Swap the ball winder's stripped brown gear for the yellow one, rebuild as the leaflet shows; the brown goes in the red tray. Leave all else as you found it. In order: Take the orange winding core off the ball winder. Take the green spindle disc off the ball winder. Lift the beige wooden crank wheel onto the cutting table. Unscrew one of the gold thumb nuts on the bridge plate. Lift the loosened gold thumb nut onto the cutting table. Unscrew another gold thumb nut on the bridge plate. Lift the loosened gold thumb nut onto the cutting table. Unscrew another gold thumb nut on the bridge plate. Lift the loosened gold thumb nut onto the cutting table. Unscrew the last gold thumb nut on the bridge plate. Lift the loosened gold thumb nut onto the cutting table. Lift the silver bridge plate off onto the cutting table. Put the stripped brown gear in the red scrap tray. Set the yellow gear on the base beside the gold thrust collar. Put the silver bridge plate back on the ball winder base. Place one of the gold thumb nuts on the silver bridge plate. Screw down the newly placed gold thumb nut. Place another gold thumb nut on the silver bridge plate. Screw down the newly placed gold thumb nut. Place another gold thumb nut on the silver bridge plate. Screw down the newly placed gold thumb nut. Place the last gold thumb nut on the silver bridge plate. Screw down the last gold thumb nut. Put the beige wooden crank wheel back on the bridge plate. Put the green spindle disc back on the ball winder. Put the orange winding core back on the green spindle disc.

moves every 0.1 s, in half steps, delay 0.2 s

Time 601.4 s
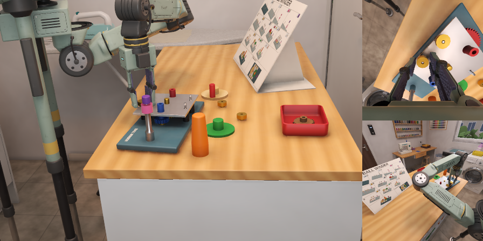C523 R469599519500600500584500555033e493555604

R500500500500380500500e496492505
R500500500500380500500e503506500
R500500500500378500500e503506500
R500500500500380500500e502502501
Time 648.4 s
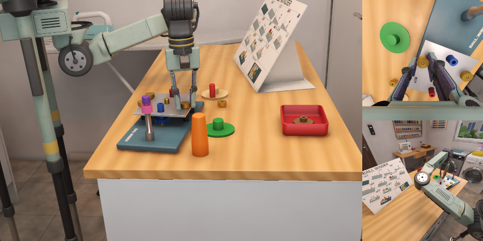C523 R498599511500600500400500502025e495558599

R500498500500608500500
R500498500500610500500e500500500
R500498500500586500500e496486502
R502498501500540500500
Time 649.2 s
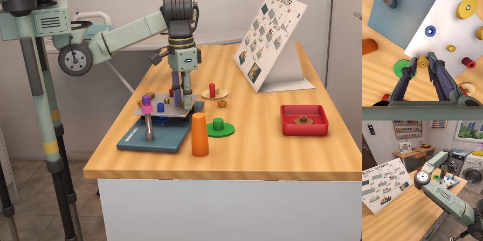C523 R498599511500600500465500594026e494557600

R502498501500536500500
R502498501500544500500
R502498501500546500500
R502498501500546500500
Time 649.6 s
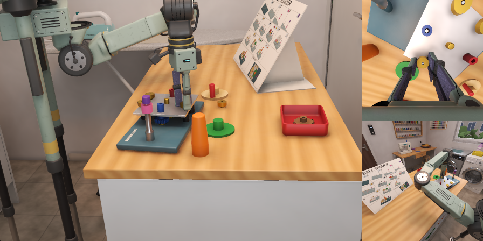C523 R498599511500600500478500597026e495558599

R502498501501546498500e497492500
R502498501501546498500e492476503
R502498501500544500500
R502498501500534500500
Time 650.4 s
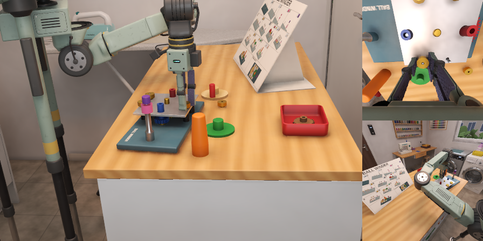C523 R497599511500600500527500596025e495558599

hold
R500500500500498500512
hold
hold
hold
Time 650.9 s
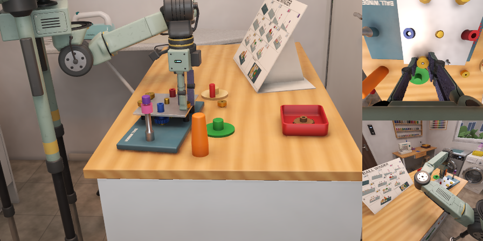C523 R497599511500600500523500597027e494558600

hold
hold
R500494500
R500478500
R503460505500490500500
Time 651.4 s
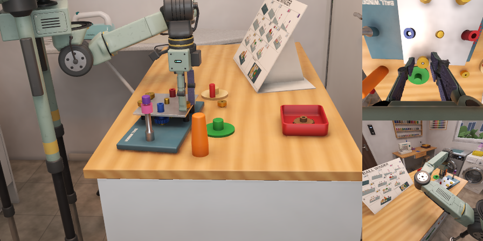C523 R497599511500600500523500597038e494558600

R516448519500456497500
R531450537500422500500
R544472553500402500500
R552498566500394500500
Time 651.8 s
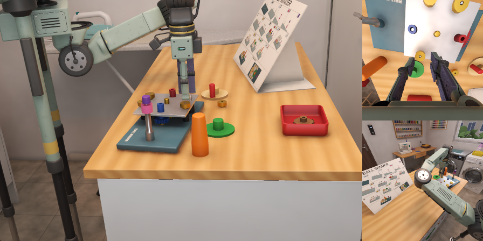C523 R500590514501600500502500600038e493553600

R555518568500392500500
R552524566500394500500
R552528566500394500500e485500551
R553530567500390500500e492516549
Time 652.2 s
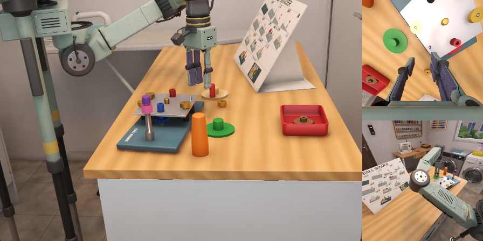C523 R511590527500600500431500572038e489548612

R553538564500390500500e491514545
R545546555500394500500e489508538
R528560535501404498500e502530528
R513566516501426498500e510542519
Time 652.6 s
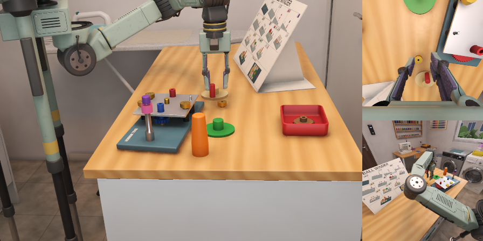C523 R522598541500600500400500500038e486549622

R505554504500460500500
R500536500
R498518499
R498510499
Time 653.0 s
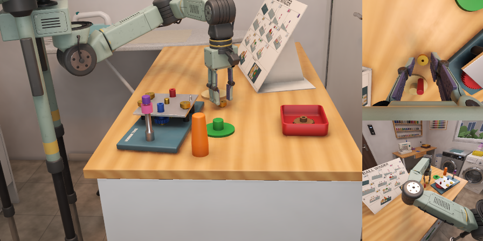C523 R525610544500600500410500457038e487555626

R500504500
R500502500
hold
hold
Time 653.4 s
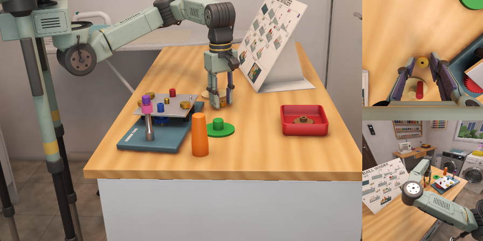C523 R525612544500600500409500458038e487556627

R500502500
R500504503500500500481
hold
hold
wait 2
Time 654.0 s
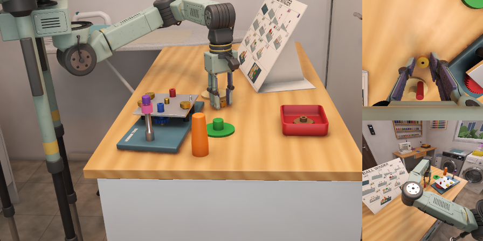C523 R525612545500600500409500458032e487557627

hold
hold
hold
R500496500500494500500
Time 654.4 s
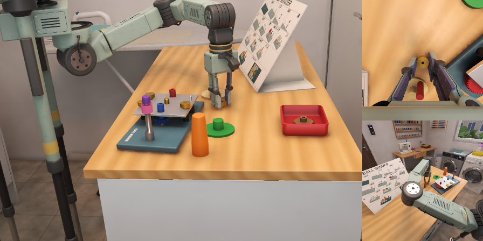C523 R525612545500600500409500458026e487557627

R498482499500470500500
R498464499500442500500
R495444496500418500500e494476492
R489430491500402500500e494474489
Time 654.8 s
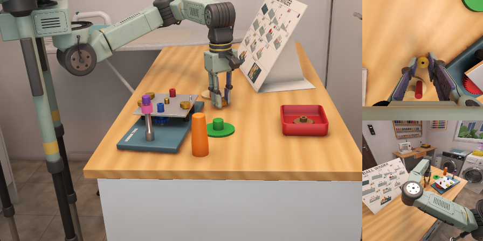C523 R524611545500600500414500449026e487555627

R474434478500400500500e494472482
R461442466500398500500e495470478
R453444462500394500500e501480474
R452450461500396500500e501480472
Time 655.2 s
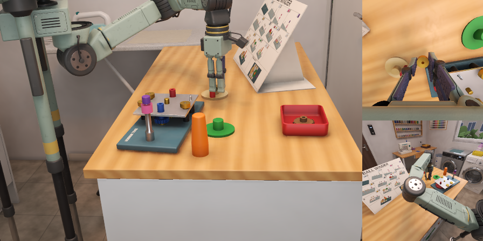C523 R522598542500600500463500407026e485549624

R447466457500398500500e502486473
R443482453499396502500e506492468
R446506456499396502500e508498472
R458524464499402502500e514514478
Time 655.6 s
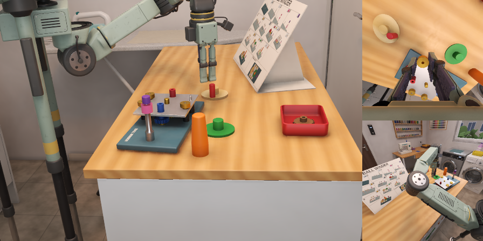C523 R511588534501600500538500408026e485545619

R474528478499432502500e515520486
R489526491499466502500
R498516499
R500510500500496500500
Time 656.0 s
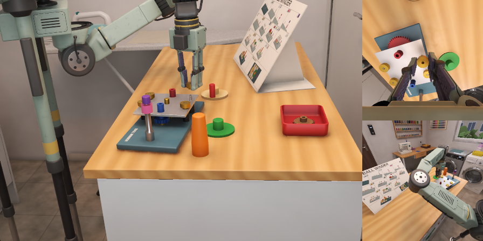C523 R502591526500600500587500451026e488547614

hold
R500504500
hold
hold
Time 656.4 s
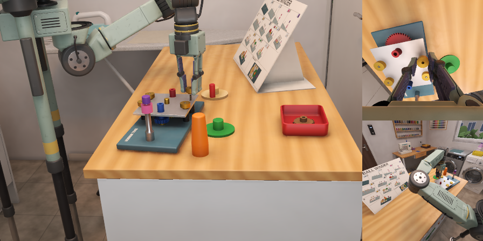C523 R501594526500600500590500456026e488547614

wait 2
R499500502
R499504502
R500506500
R500508500
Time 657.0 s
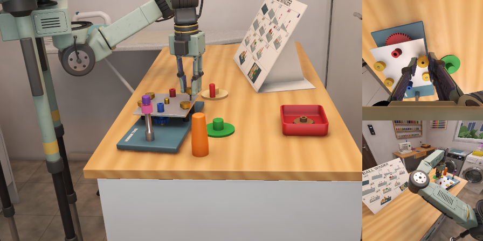C523 R501594526500600500590500456026e488547614

R500508500
R500508500
R500508500
R500508500
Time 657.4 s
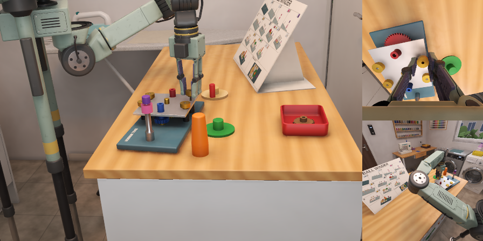C523 R501596526500600500590500456026e488548614

R500508500
R500506500
R500504500
hold
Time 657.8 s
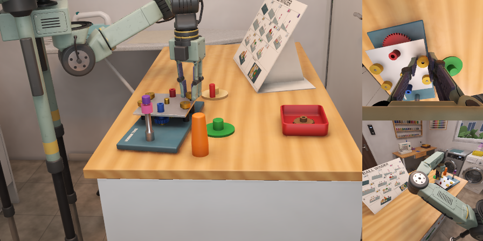C523 R501598526500600500590500456026e488549615

hold
R500502500500550500500
R500502500500600500500
R501502498500620500500e519546493
R501502498500622500500
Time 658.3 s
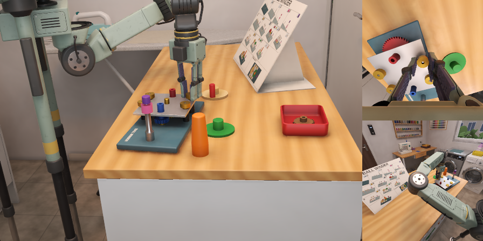C523 R501598526500600500577500436026e489550615

R501502498500620500500e508520497
R501502498500622500500e504508498
R501502498500622500500e501502498
R501502498500620500500e500500500
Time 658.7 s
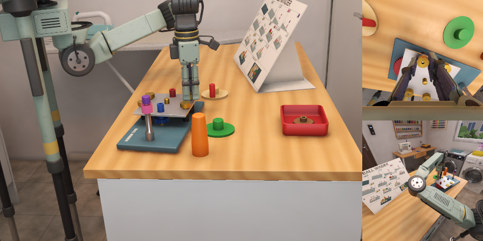C523 R501598526500600500499500400026e492557614

R501502498500622500500
R500502497500620500500e500500500
R500500497500622500500
R498500499500620500500e497492500
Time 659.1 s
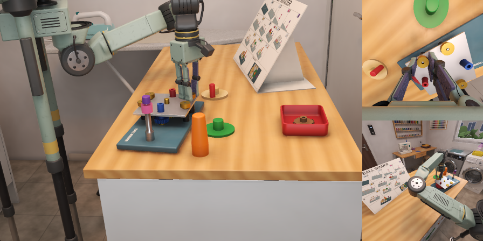C523 R501598526500600500422500438026e493559613

R498500499500622500500
R498502499500620500500e497492500
R498500499500620500500
R498500499500620500500e499498502
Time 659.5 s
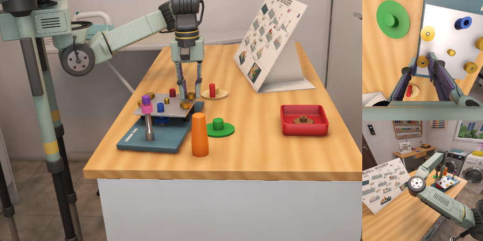C523 R502598526500600500402500521026e493558613

R498500499500620500500e500498500
R498500499500620500500e501502498
R498500499500620500500e500500500
R497500500500620500500
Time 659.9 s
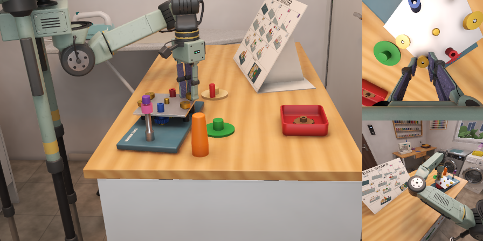C523 R502598526500600500455500589026e492558613

R499500502500620500500e499496502
R499500502500622500500
R499500502500620500500e497494500
R500502500502610501510e498496499
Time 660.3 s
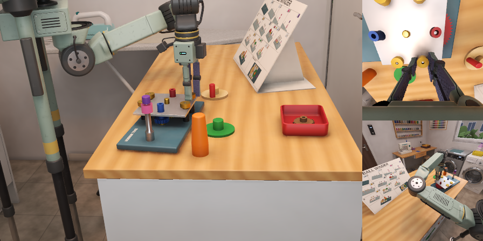C523 R501598526500600500542500591026e493558613

R500502500500570500507
R500500500500526500500
hold
R500500500500492500500
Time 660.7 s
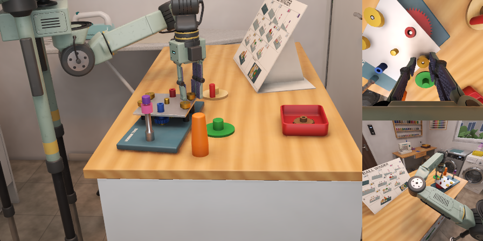C523 R501598526500600500588500548033e493559613

R500500500500450500500
R500500500500406500500
R500500500500382500500
R500500500500378500500
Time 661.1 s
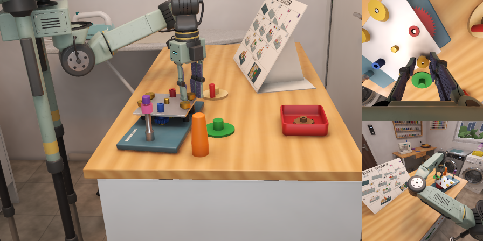C523 R501598526500600500574500567033e492558613

R500500500500380500500
R500500500500380500500e492482503
R500498500500378500500e503506500
R500500500500380500500e502504501
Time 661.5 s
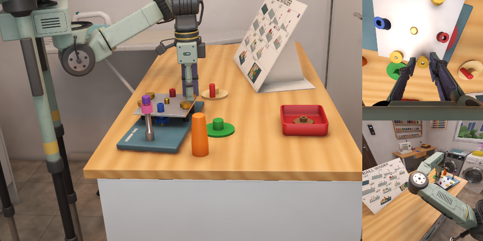C523 R501598526500600500494500600033e489549614

R500500500498380499500e500504503
R500500500498380499500e497496503
R500500500500382500500e500500500
R500500500500380500500e499496502
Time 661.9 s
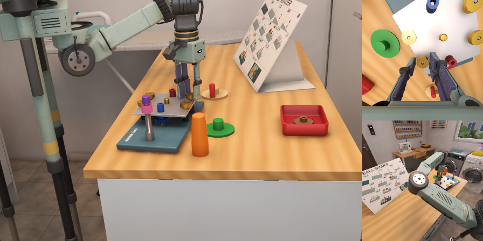C523 R501598526501600500418500557033e489550614

R500500500500382500500e503506500
R500500500500380500500e499498502
R500500500499380502500e502504501
R500500500500378500500e497494503
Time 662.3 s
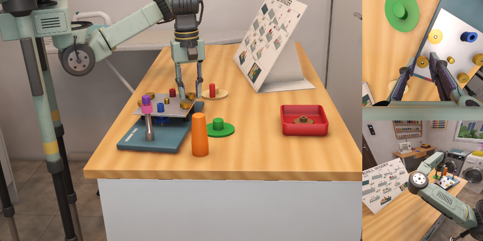C523 R501598526500600500404500474033e489550614

R500500500500378500500e500500500
R500500500500380500500e500500500
R500500500500382500500e502506501
R500500500500380500500e499498502
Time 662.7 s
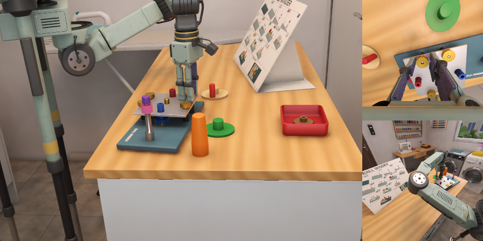C523 R501598526500600500461500408033e489549614

R500500500500378500500e500500500
R500500500500380500500e503506500
R500500500500380500500e501502498
R500500500500388500486
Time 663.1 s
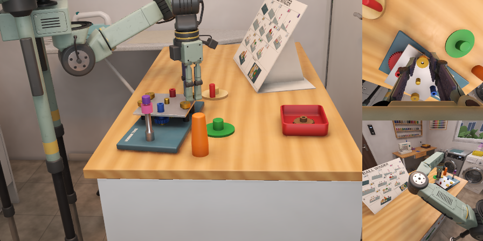C523 R501598526500600500547500412033e489549615

R500500500500432500500
R500500500500472500500
hold
hold
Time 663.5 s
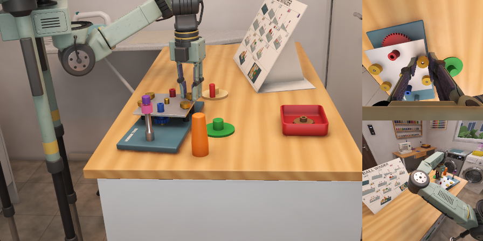C523 R501598526500600500591500458026e488547615

R500500500500502500492
R500500500500510500500
R501500498500550500500
R501500498500594500500e518538497
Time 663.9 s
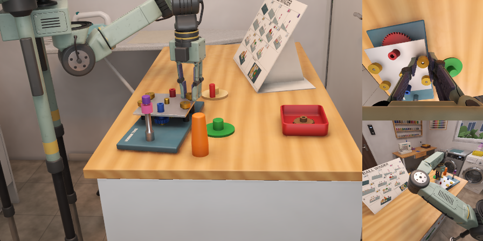C523 R501598526500600500591500458026e488547615

R501500498500616500500
R501500498500620500500
R501500498500622500500e516544493
R501500498500624500500e510526495
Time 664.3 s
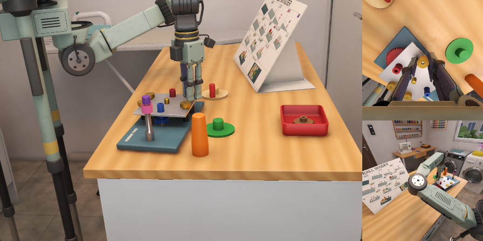C523 R501598526500600500545500411026e490553614

R501500498500624500500e503508500
R500500497500622500500e499494502
R498500499500620500500e500498500
R498500499500620500500e501504498
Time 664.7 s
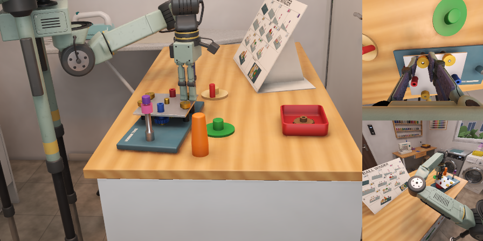C523 R501598526500600500457500410026e492558613

R498500499500624500500e500500500
R498500499500624500500
R498500499500620500500e499498502
R498500499500620500500
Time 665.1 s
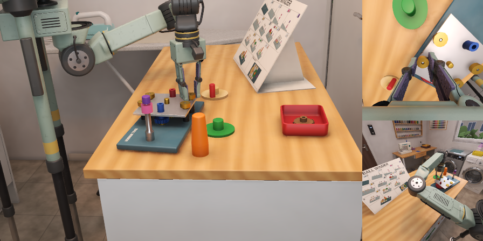C523 R502598526500600500403500477026e492558613

R498500499500618500500e497492500
R498500499500620500500
R498500499500622500500e497494503
R500500500500622500500e500498497
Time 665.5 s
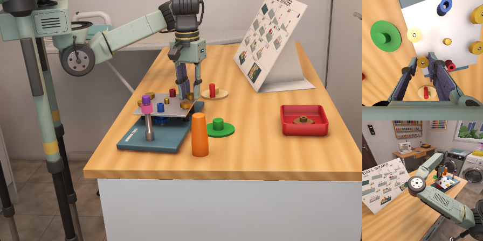C523 R502598526500600500420500560026e492558613

R499500502500622500500e500500500
R500500500500620500500e500500500
R500500500500622500500e501504498
R500500500500622500500e500500500
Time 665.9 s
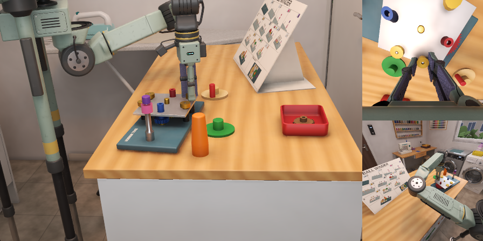C523 R501598526500600500497500600026e492558613

R500500500500620500500
R500500500500610500500
R500500500500570500500
R500500500500524500500
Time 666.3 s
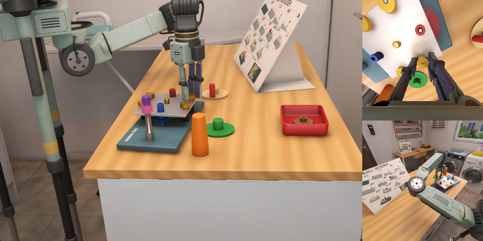C523 R501598526500600500576500564026e493559613

hold
hold
R500500500500500500510
R500500500500500500507e497492503
hold
